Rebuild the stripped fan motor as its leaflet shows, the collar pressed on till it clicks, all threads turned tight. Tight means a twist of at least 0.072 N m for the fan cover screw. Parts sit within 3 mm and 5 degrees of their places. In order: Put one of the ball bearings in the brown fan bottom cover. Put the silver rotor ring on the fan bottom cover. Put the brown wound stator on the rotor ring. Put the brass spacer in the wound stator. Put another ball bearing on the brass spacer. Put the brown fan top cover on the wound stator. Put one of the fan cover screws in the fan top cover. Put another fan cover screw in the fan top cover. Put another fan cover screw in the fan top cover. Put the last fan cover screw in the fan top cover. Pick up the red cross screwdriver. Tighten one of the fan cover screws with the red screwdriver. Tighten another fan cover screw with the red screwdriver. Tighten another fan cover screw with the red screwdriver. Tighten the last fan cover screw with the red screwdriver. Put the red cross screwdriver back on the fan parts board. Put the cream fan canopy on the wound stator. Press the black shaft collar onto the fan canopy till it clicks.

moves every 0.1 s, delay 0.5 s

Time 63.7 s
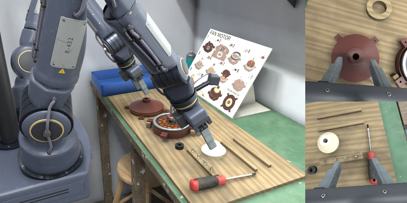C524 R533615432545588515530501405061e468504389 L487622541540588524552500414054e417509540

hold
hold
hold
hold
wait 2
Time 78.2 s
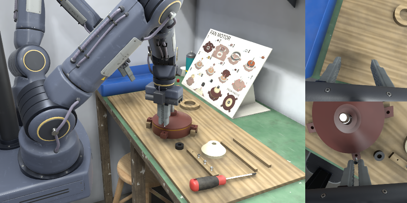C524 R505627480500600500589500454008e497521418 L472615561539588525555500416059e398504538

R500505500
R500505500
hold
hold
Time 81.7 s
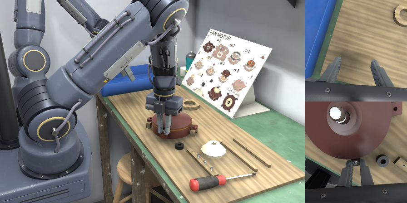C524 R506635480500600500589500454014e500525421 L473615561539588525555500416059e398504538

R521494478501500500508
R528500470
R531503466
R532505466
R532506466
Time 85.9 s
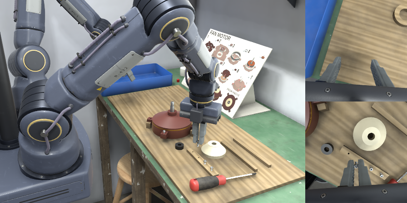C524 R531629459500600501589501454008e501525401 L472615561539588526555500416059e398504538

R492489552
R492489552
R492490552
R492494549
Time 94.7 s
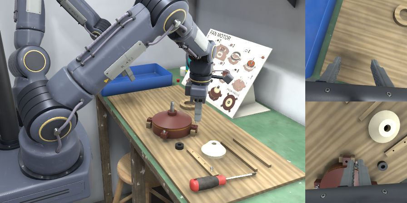C524 R534625488499600500476500403008e501528428 L473615561539588526555500416059e398505538

R499506499
R499512499
R499512499
R499509499
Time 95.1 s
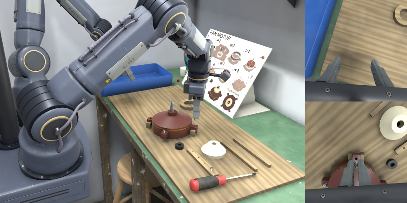C524 R534627492500600500477500403008e501530431 L472615561539588525555500416059e398505538

R499507499
R499506499
R500505499
R500504499
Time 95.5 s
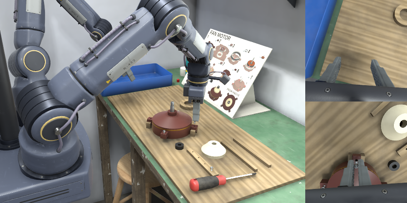C524 R533630492500600500477500403008e502531432 L472616561539588525555500416059e398505538

hold
R499503499
hold
hold
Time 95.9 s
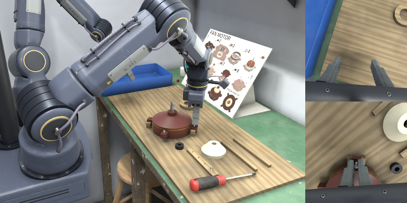C524 R533633492500600500477500403008e503533433 L472616561539588525555500416059e398505538

R499501498
R499500497
hold
R500500498
R501500499
hold
R501500500
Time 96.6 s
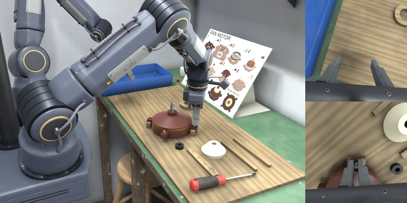C524 R533633492500600500477500403008e503533433 L473616561539588525555500416059e398505538

R501500501
R500500501
R499500501
R498500500
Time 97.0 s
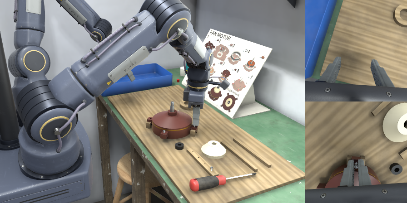C524 R533633492500600500477500403008e503533433 L472615561540588525555500416059e398505538

R497501499
R497501498
R498501497
hold
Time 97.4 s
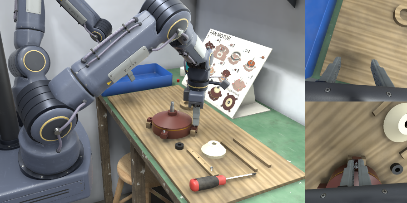C524 R534633492500600500477500403008e503533433 L473616561539588525555500416059e398505538

R500501497
hold
R500500498
hold
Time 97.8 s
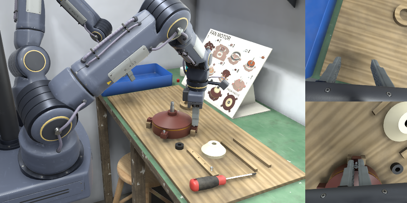C524 R533634492500600500477500403008e503533433 L473616561539588525555500416059e398505538

hold
R500501498
R499503499500500500510
R499502499500500500506
R500500499
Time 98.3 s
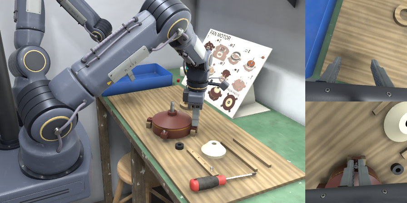C524 R533634492500600500477500403008e503533433 L472616561540588525555500416059e398505538

hold
hold
hold
hold
hold
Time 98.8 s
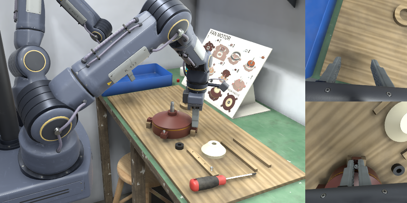C524 R533635492500600500477500403012e503534433 L473616561539588525555500416059e398505538

R499490499
R499482495500500500503
R501485479
R502494461500500500506
R503501451
R503503448500500500509
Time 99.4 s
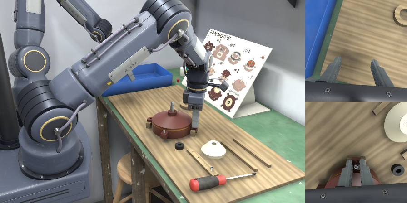C524 R533635492500600500477500403014e503534433 L473616561539588525555500416059e398505538

R502503447
R502503447
R503504447
R503504446
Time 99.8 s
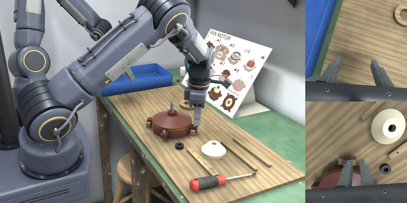C524 R534630484500600500477500403014e502529425 L472616561540588525555500416059e398505538

R502503452
R501504457
R500506472
R501507485
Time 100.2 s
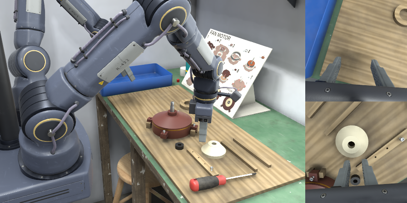C524 R535631461500600500477500403023e500524410 L472615561539588525555500416059e398505538

R500505495
hold
hold
hold
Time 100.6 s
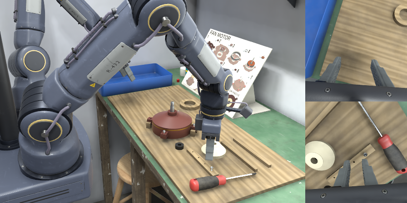C524 R537633440500600500477500403023e497522398 L473615561539588525555500416059e398505538

hold
hold
R499499501
hold
hold
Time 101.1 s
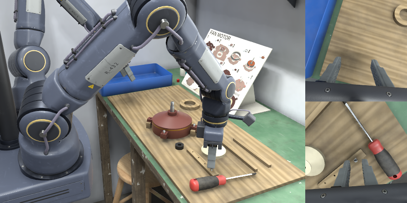C524 R537636437500600500477500403023e497522396 L473615561539588526555500416059e398505538

hold
R498505500
R496509500
R497510500
R499507500
R499504500
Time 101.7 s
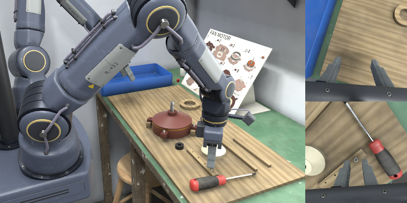C524 R537636437500600500477500403023e497522396 L473615561539588526555500416059e398505538

hold
hold
R500499499500500500477
hold
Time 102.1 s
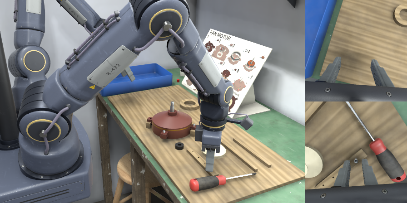C524 R536639437500600500477500403023e499524397 L473615561539588526555500416059e398505538

hold
hold
R499499500
hold
hold
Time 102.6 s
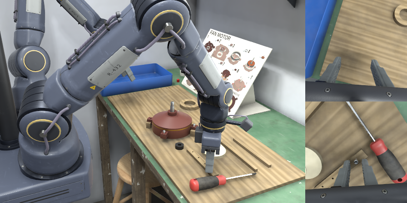C524 R536640437500600500477500403023e499524398 L473615561539588526555500416059e398505538

hold
R499489500
R498478502
R493471510
R487471521e486485508
R479479533e491488517
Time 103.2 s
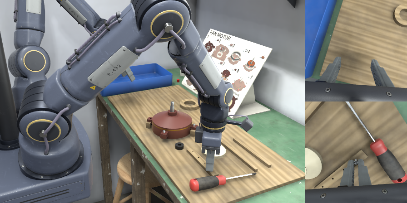C524 R536640437500600500477500403008e499524398 L473615561539588526555500416059e398505538

R474489542
R472494546
R472494546
R471494545
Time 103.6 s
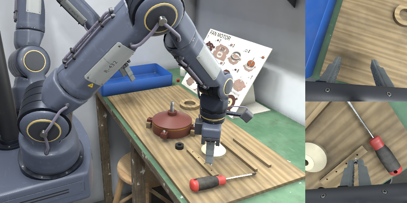C524 R535632439500600500477500403008e495520397 L473615561539588526555500416059e398505538

R471494546
R472494546
R472494546
R472494545
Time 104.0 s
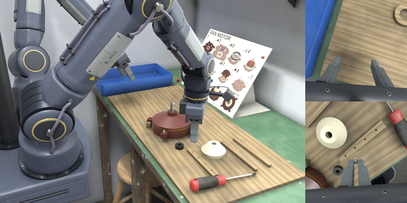C524 R525626456500600500477500403008e493517405 L473616561539588526555500416059e398504538

R472493546
R472493545
R472495544
R477501536
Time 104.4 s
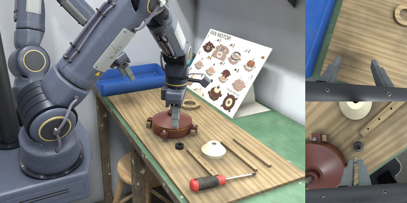C524 R513624475500600500477500403008e492516417 L473615561539588526555500416059e398504538

R483508527
R491513514
R498514503
R500509499
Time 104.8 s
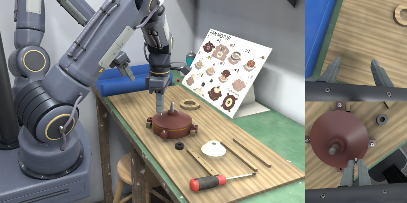C524 R501621496500600500477500403008e490518432 L472615561539588526555500416059e398504538

R500503498
hold
hold
hold
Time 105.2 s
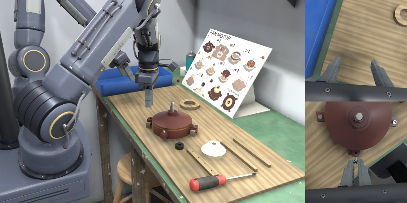C524 R493624508500600499477499403008e488522443 L472616561539588525555500416059e398504538

hold
hold
hold
R499499498
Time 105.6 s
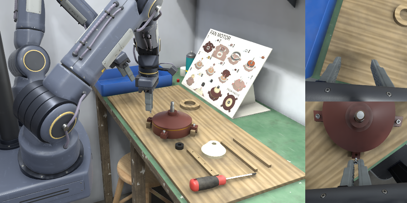C524 R493627508500600500477500403008e489523443 L472616561539588525555500416059e398504538

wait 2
R500500499
R500503499
R500509499
R499512499
R499510500
R499507499
R500506499
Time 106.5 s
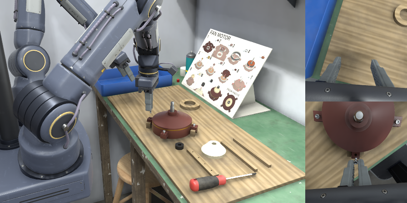C524 R493627507500600500477500403008e489523443 L472616561539588525555500416059e398504538

R500506499
R500505499
R499503499
hold
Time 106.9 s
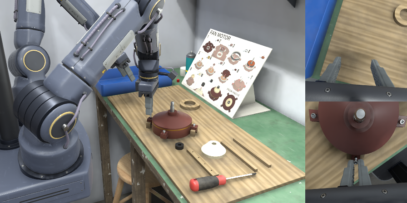C524 R493631508500600500477500403008e490525445 L472616561539588525555500416059e398504538

hold
R498501499
R498500498
hold
